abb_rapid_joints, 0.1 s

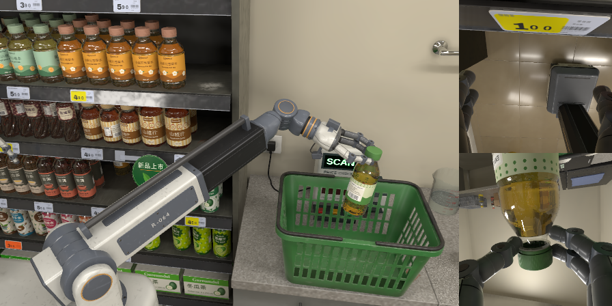R joints 41 103 184 -66 -71 -21, 431 -783 410, -26 -92 -30, 96 -27 1, 29, tips 0 -23 145, 12 22 147, -12 24 146. L joints 27 105 137 0 -105 63, 532 414 239, 0 0 -100, 0 -100 0, 126, tips 0 75 145, 12 -74 147, -12 -74 147. Torso joints 715. Camera -427 -553 915, 85 13 -52, 15 -99 -1
T_ROB_R: MoveAbsJ [41.3,103.4,184.4,-65.7,-70.6,-21.0], vmax, fine, tool0;
T_ROB_R: g_MoveTo 28.8;
T_ROB_R: Set_thumb [0.0,-23.0,144.9];
T_ROB_R: Set_index [11.5,22.2,146.6];
T_ROB_R: Set_middle [-11.5,23.7,146.1];
T_ROB_L: MoveAbsJ [26.9,104.5,137.3,0.0,-104.6,63.0], vmax, fine, tool0;
T_ROB_L: g_MoveTo 126.1;
T_ROB_L: Set_thumb [0.0,75.2,145.4];
T_ROB_L: Set_index [11.5,-74.1,146.5];
T_ROB_L: Set_middle [-11.5,-74.1,146.5];
Set_torso [715.0];

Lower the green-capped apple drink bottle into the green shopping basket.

T_ROB_R: MoveAbsJ [41.2,103.5,184.4,-65.6,-70.7,-21.1], vmax, fine, tool0;
T_ROB_R: g_MoveTo 14.0;
T_ROB_R: Set_thumb [0.0,-9.9,140.4];
T_ROB_R: Set_index [11.5,14.6,144.6];
T_ROB_R: Set_middle [-11.5,10.9,142.1];
